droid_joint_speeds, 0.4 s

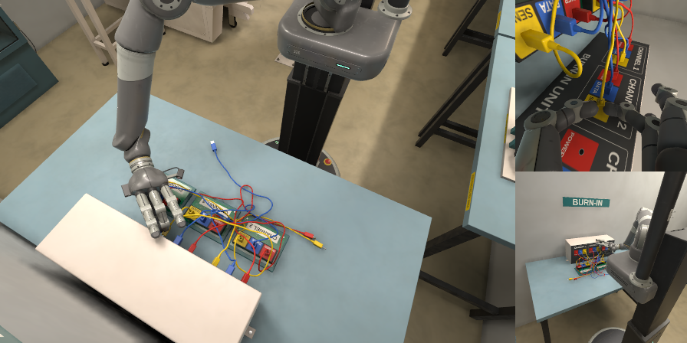R joints 47 79 11 77 -84 -81 37, 681 -167 126, 61 74 -28, 0 35 94, 7, tips 0 -17 157, 30 94 176, 0 13 160, -30 95 176. Torso joints 968. Base. Camera 778 135 839, -44 -20 -87, -43 90 1

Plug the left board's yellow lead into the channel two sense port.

[-0.01, 0.01, 0.00, -0.02, 0.00, 0.00, 0.01, 1.00, 0.000, 0.020, -0.013, 0.000, 0.000, 0.000, 0.000, -0.030, -0.026, 0.000, 0.000, 0.000, 0.000, 0.000, 0.000, 0.000]
